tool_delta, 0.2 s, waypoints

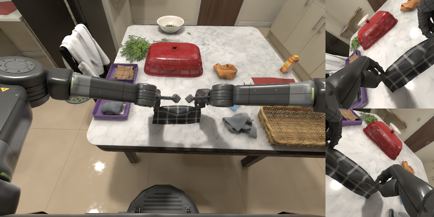R 170 542 412, 0 100 0, -8 0 100, 0, tips 17 47 121, 23 59 126, 4 55 124, -13 51 122, -28 53 109. L -32 544 413, 0 100 -1, -9 -1 -100, 0, tips 18 -48 121, 25 -59 126, 4 -52 123, -13 -51 122, -28 -53 109. Base. Head 0 52. Camera 642, 0 80 60, 100 0 0

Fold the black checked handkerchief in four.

R500495476497500504500t501522489i497479492m501493497r500500500l500500500 L500505476503500498500t501478488i495520492m500504498r500501500l500500500 B501500500 E499499
